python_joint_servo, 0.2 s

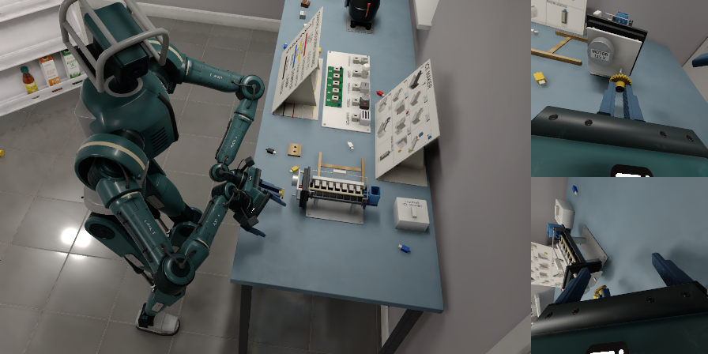R joints 62 44 -89 123 21 -68 -47, 474 -98 111, 68 20 -71, -44 -66 -61, 106. L joints 73 13 -126 106 -6 -95 -55, 479 37 74, 95 0 -31, 1 -100 1, 15. Torso joints 424. Base. Camera 494 -992 1371, -4 64 -76, 99 13 6
right.servo_j([1.090, 0.768, -1.551, 2.139, 0.362, -1.181, -0.827])
right.gripper.move(0.106)
left.servo_j([1.280, 0.226, -2.196, 1.853, -0.111, -1.658, -0.962])
left.gripper.move(0.015)
torso.move(0.424)
base.move(0.000, 0.000, 0.000)

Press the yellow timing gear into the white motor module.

left.servo_j([1.280, 0.226, -2.195, 1.852, -0.110, -1.656, -0.962])
left.gripper.move(0.000)
